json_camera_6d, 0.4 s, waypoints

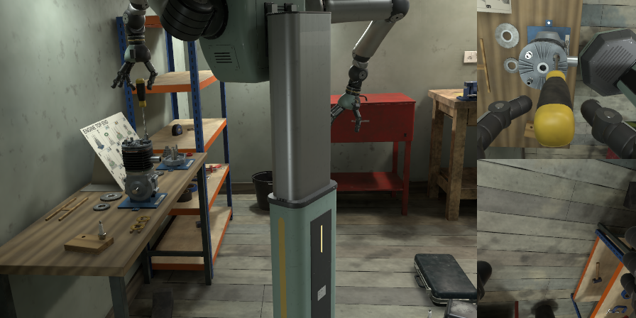R 439 -137 1870, -18 90 39, -97 -11 -21, 117, tips 0 -68 145, 23 67 147, 0 67 147, -23 67 147. L -354 -266 1606, 5 96 27, 98 0 -17, 43, tips 0 31 145, 23 -91 138, 0 -29 147, -23 -95 135. Base. Camera 596, -5 -96 -27
{"right": {"position": [0.439, -0.137, 1.870], "rotation": [0.149, 0.418, -0.896, -0.972, -0.107, -0.211], "gripper": 0.117, "thumb": [0.000, -0.068, 0.145], "index": [0.023, 0.067, 0.147], "middle": [0.000, 0.067, 0.147], "ring": [-0.023, 0.067, 0.147]}, "left": {"position": [-0.354, -0.266, 1.606], "rotation": [0.167, -0.278, 0.946, 0.985, 0.003, -0.173], "gripper": 0.043, "thumb": [0.000, 0.031, 0.145], "index": [0.023, -0.091, 0.138], "middle": [0.000, -0.029, 0.147], "ring": [-0.023, -0.095, 0.135]}, "base": [0.000, 0.000, 0.000]}

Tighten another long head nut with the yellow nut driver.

{"right": {"position": [0.438, -0.137, 1.870], "rotation": [0.149, 0.419, -0.895, -0.972, -0.106, -0.212], "gripper": 0.118, "thumb": [0.000, -0.069, 0.145], "index": [0.023, 0.066, 0.147], "middle": [0.000, 0.067, 0.147], "ring": [-0.023, 0.066, 0.147]}, "left": {"position": [-0.357, -0.265, 1.604], "rotation": [-0.652, -0.181, 0.736, 0.757, -0.212, 0.618], "gripper": 0.045, "thumb": [0.000, 0.032, 0.145], "index": [0.023, -0.101, 0.130], "middle": [0.000, -0.030, 0.147], "ring": [-0.023, -0.102, 0.129]}, "base": [0.000, 0.000, 0.000]}
